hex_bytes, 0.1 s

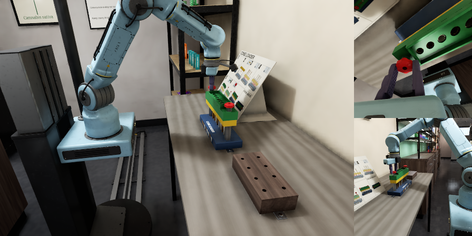R 137 257 901, 0 100 -1, -25 -1 -97, 30. Base. Camera 428, -2 40 91, 100 4 0

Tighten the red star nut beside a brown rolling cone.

7DB7F780080F81BA87FFF800800800
